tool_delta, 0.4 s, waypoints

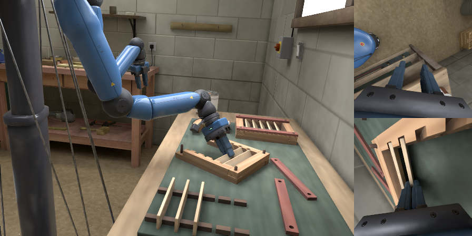R 209 410 925, 48 76 -44, -56 65 51, 7. L -175 298 1542, 13 97 22, 66 -25 71, 37. Base. Camera 1388, 2 30 96, 100 -6 0

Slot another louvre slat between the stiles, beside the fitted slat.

R500500501500500500515 L500500500 B500500500
